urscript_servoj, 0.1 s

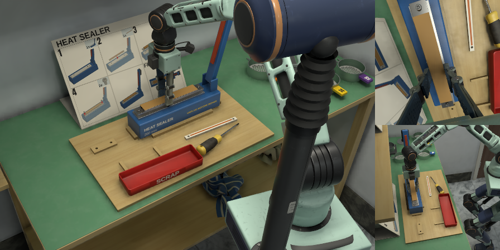R joints 3 47 34 78 -27 64 109, 589 175 867, 0 0 -100, -97 -26 0, 31. Torso joints 274. Camera -561 508 1806, 70 -25 -66, -32 -95 2
servoj([0.0577, 0.8130, 0.5959, 1.3623, -0.4726, 1.1120, 1.9109])
rq_move(198)
set_torso([0.274])

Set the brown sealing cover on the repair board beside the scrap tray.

servoj([0.0580, 0.8031, 0.5979, 1.3551, -0.4656, 1.1272, 1.9064])
rq_move(255)
